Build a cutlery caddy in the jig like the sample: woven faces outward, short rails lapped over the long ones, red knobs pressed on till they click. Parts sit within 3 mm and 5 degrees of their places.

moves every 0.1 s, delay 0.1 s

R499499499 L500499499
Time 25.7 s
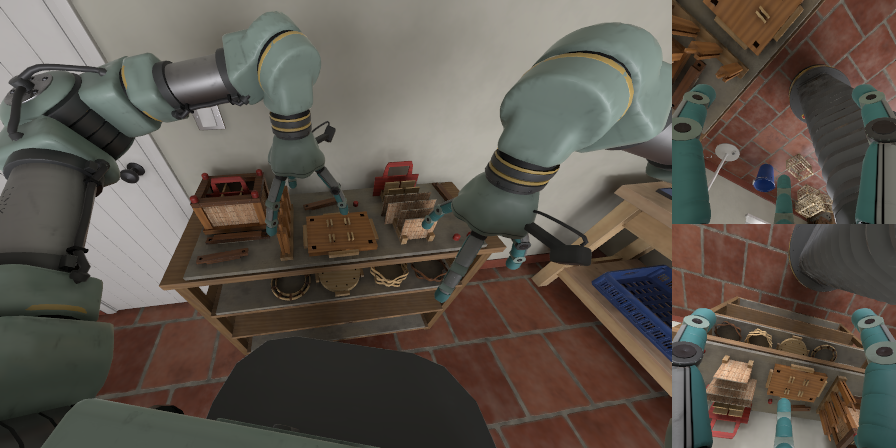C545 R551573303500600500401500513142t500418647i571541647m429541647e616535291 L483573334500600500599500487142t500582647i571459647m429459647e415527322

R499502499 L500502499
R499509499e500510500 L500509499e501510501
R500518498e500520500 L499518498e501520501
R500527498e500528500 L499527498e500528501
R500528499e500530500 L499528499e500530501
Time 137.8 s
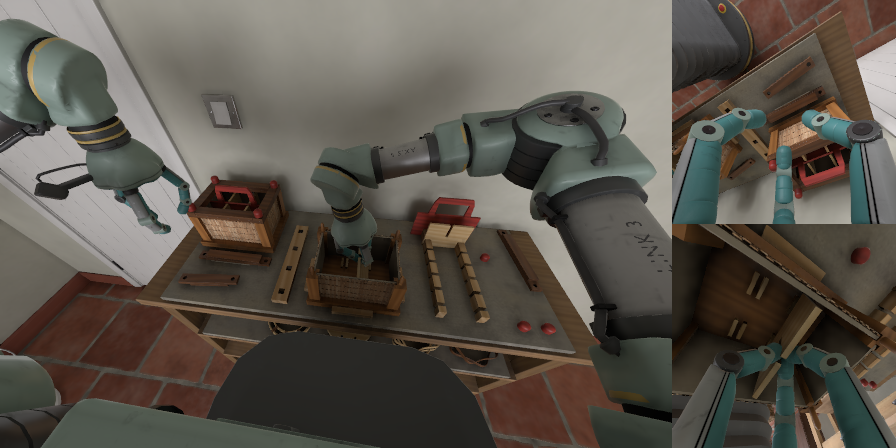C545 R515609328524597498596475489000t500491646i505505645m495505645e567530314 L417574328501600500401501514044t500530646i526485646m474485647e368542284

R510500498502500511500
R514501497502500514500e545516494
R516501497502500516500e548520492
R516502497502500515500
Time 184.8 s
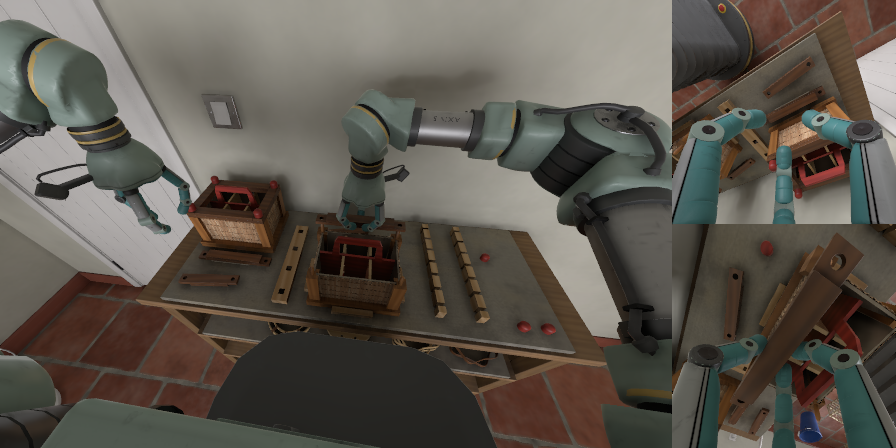C545 R515594343501600505487505401025t500472647i512509645m484509645e579533312 L417574328501600500401501514044t500530646i526485646m474485647e368542284

R502504498
R502505498
R501506498
R501506499
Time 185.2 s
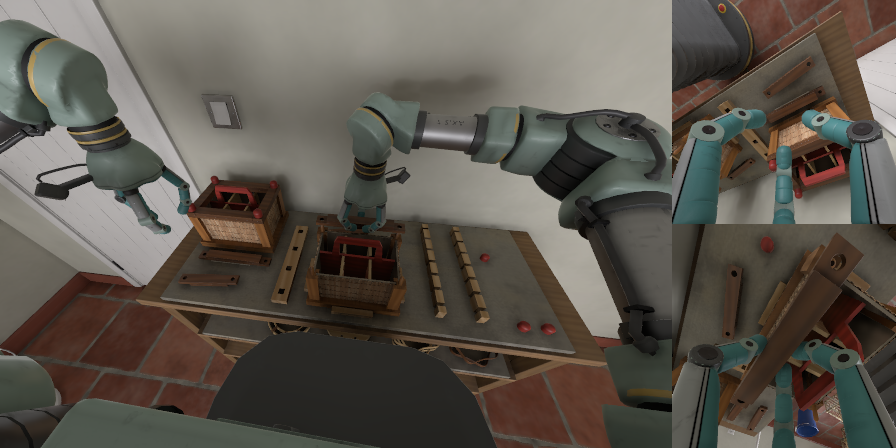C545 R515595342498600504489503401025t500472647i512509645m484509645e581535311 L417574328501600500401501514044t500530646i526485646m474485647e368542284

R501506499
R501505499
R501505499
R501505498
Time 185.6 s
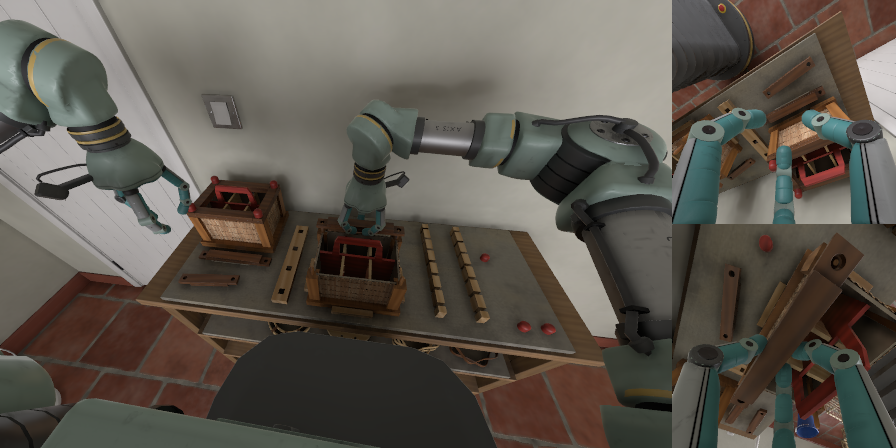C545 R515598343498600503489503401025t500472647i512509645m484509645e581536312 L417574328501600500401501514044t500530646i526485646m474485647e368542284

R501505498
R501505498
R501505499
R501505499
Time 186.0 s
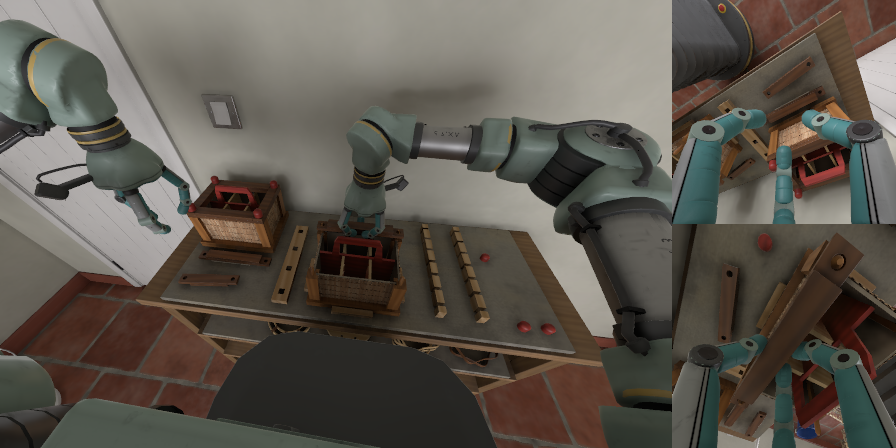C545 R515600343498600504489503401025t500472647i512509645m484509645e581538312 L417574328501600500401501514044t500530646i526485646m474485647e368542284

R501505499
R501505498
R501505498
hold
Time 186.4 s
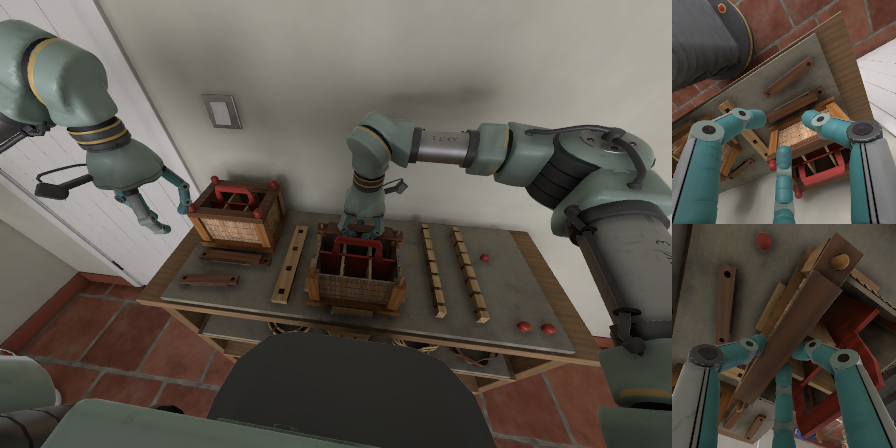C545 R515602343498600504488503401025t500472647i512509645m484509645e581539312 L417574328501600500401501514044t500530646i526485646m474485647e368542284

hold
hold
Rt500506498i499496499m500497500
Rt500501500i499500500m501500500
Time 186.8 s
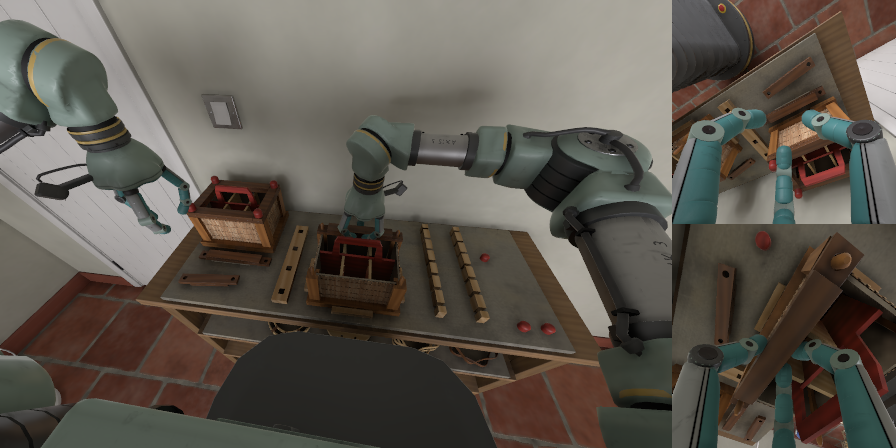C545 R515603343498600504489503401025t500472646i512509645m484509645e581540312 L417574328501600500401501514044t500530646i526485646m474485647e368542284

Rt500499500i501501500m499501500
Rt500497500i503501500m497501500
Rt500496500i504501500m495502500
Rt500492500i513506501m489505501
R500499499t500494500i514506501m490506501
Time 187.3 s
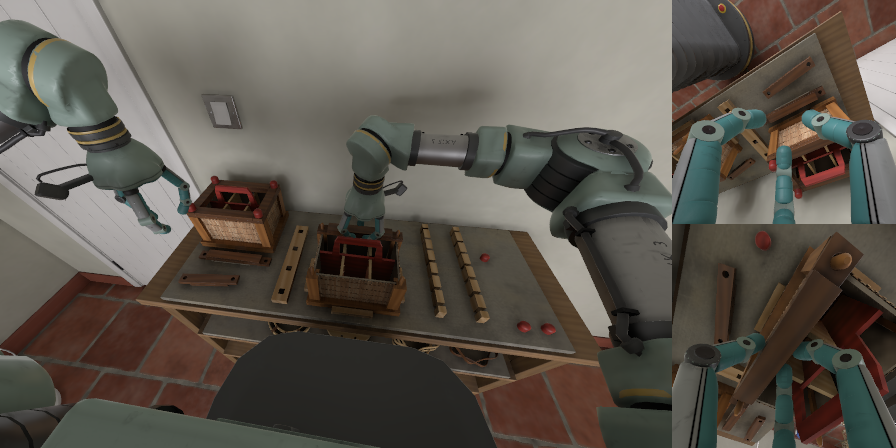C545 R515603342498600504489503401031t500469647i514511645m482510645e581540312 L417574328501600500401501514044t500530646i526485646m474485647e368542284

Rt500498500i512505501m491505501
Rt500502500i507503501m495503501
Rt500503500
hold
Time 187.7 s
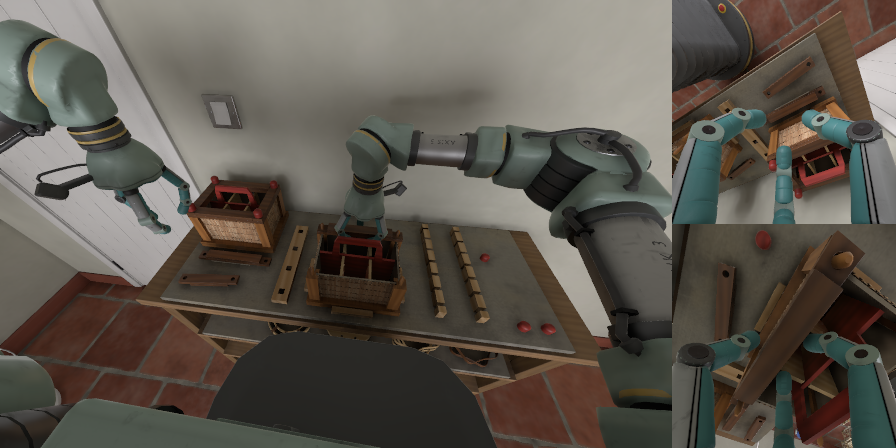C545 R515603343498600504489503401051t500464647i527516646m472516646e581540312 L417574328501600500401501514044t500530646i526485646m474485647e368542284

Ri501500500
Ri501500500
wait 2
R501491498 L502504501501502500500t500503500i503499500m497498500
R503483498 L503510504501504500500
R509469495 L505523509503508500500
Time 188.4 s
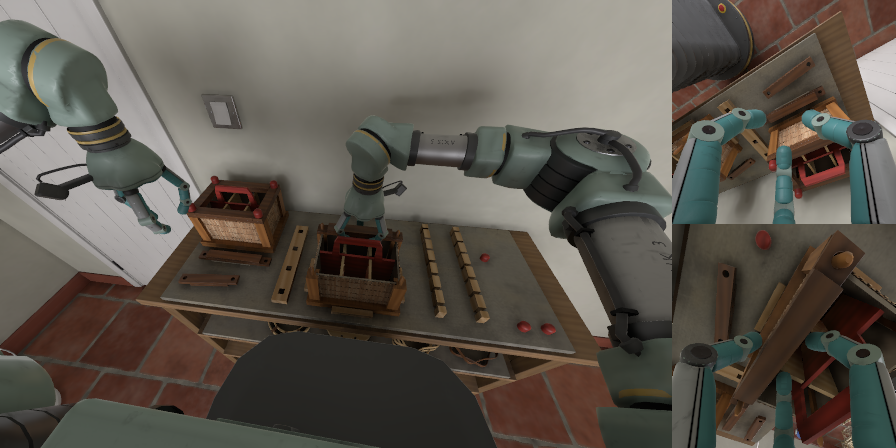C545 R515603342498600504489503401051t500466647i529517647m471517647e581540312 L417575328501600500401501514045t500530646i526485646m474485647e368542284

R518462491 L507534514504511500500i501499500
R534462484499500500500 L510546518506514500500
R549468478 L511552520507516500500
R560477473 L512556522507518501500
